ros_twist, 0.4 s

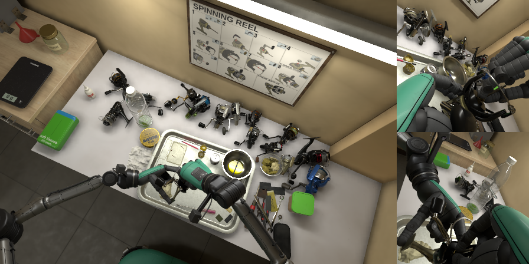R 529 11 203, -9 19 -98, 45 88 13, 0, tips 14 39 123, 16 55 124, 7 44 65, -10 42 58, -21 41 53. L 505 33 164, -26 -95 -14, -95 23 22, 84, tips 15 5 125, 23 -91 126, 5 -97 126, -10 -43 56, -22 -42 51. Base. Camera 399 -78 1039, 34 12 -93, 35 -94 0

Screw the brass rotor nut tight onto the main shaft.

right_twist: {linear: {x: -0.001, y: 0.000, z: 0.000}, angular: {x: -0.04, y: 0.11, z: -0.49}}
right_gripper: {position: 0.000}
right_thumb: {thumb_x: 0.000, thumb_y: 0.000, thumb_z: 0.000}
right_index: {index_x: 0.001, index_y: -0.004, index_z: 0.000}
right_middle: {middle_x: 0.000, middle_y: 0.000, middle_z: 0.000}
right_ring: {ring_x: 0.000, ring_y: 0.000, ring_z: 0.000}
right_little: {little_x: 0.000, little_y: 0.000, little_z: 0.000}
left_twist: {linear: {x: 0.000, y: 0.000, z: 0.000}, angular: {x: 0.00, y: 0.00, z: 0.00}}
left_gripper: {position: 0.069}
left_thumb: {thumb_x: 0.000, thumb_y: 0.000, thumb_z: 0.000}
left_index: {index_x: 0.000, index_y: 0.000, index_z: 0.000}
left_middle: {middle_x: 0.000, middle_y: 0.000, middle_z: 0.000}
left_ring: {ring_x: 0.000, ring_y: 0.000, ring_z: 0.000}
left_little: {little_x: 0.000, little_y: 0.000, little_z: 0.000}
cmd_vel: {linear: {x: 0.000, y: 0.000}, angular: {z: 0.000}}
